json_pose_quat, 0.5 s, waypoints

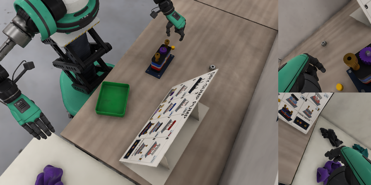R 462 -480 208, 0 0 -100, 100 0 0, 96, tips 15 -12 123, 21 106 124, 4 106 125, -13 107 122, -28 104 102. L 505 275 94, 2 1 -100, -98 -21 -2, 34, tips 15 -13 125, 15 -80 125, 7 -44 68, -10 -42 62, -22 -41 56. Base. Camera 953 -508 997, -34 39 -86, 74 67 1
{"right": {"position": [0.462, -0.480, 0.208], "rotation": [0.000, -0.707, -0.707, 0.000], "gripper": 0.096, "thumb": [0.015, -0.012, 0.123], "index": [0.021, 0.106, 0.124], "middle": [0.004, 0.106, 0.125], "ring": [-0.013, 0.107, 0.122], "little": [-0.028, 0.104, 0.102]}, "left": {"position": [0.505, 0.275, 0.094], "rotation": [0.009, -0.776, 0.630, -0.006], "gripper": 0.034, "thumb": [0.015, -0.013, 0.125], "index": [0.015, -0.080, 0.125], "middle": [0.007, -0.044, 0.068], "ring": [-0.010, -0.042, 0.062], "little": [-0.022, -0.041, 0.056]}, "base": [0.000, 0.000, 0.000]}

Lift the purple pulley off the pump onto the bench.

{"left": {"position": [0.506, 0.275, 0.152], "rotation": [0.009, -0.776, 0.630, -0.005], "gripper": 0.071, "thumb": [0.015, 0.012, 0.123], "index": [0.015, -0.106, 0.124], "middle": [0.007, -0.043, 0.074], "ring": [-0.010, -0.041, 0.065], "little": [-0.022, -0.041, 0.058]}}
